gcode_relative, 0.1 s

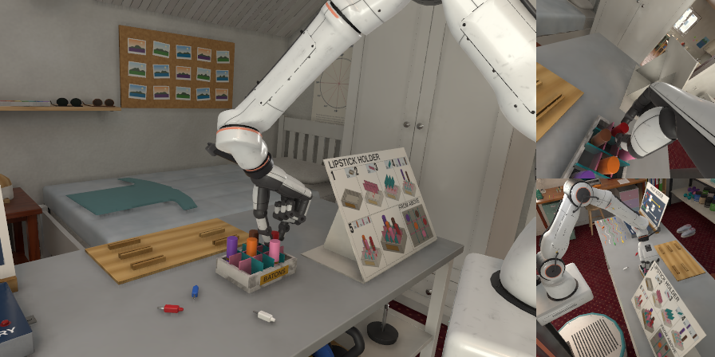R 583 -117 84, 0 -3 -100, -28 -96 3, 7, tips 22 47 176, 22 86 178, 10 64 89, -14 61 80, -31 60 72. Base. Camera 182 628 432, 49 -84 -24, -86 -51 7

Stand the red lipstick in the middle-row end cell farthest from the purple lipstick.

G91 G1 X0.0 Y0.0 Z0.0 A0.0 B0.0 C0.0 S0.0
M100 (thumb) 0.1 -2.0 1.6
M100 (index) -0.2 1.6 1.6
